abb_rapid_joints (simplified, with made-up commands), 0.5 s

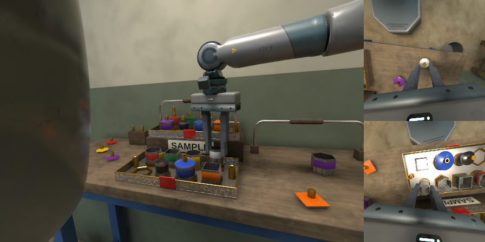R joints 87 43 -94 121 -95 86 -80, 510 -183 68, 0 0 -100, 37 93 0, 37. L joints 96 62 -107 127 85 -79 74, 472 320 58, 0 0 -100, -15 99 0, 31. Torso joints 675. Camera 30 -207 256, 95 24 -20, 23 -97 -6
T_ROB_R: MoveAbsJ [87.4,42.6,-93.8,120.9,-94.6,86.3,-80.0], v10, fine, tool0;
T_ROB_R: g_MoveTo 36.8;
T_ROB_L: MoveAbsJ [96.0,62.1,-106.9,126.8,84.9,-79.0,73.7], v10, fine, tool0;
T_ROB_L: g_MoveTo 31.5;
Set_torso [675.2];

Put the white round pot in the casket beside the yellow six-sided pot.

T_ROB_R: MoveAbsJ [85.9,42.4,-95.5,120.4,-97.0,84.5,-79.9], v40, fine, tool0;
T_ROB_R: g_MoveTo 0.2;
T_ROB_L: MoveAbsJ [93.0,61.7,-107.9,126.0,81.7,-76.8,73.9], v50, fine, tool0;
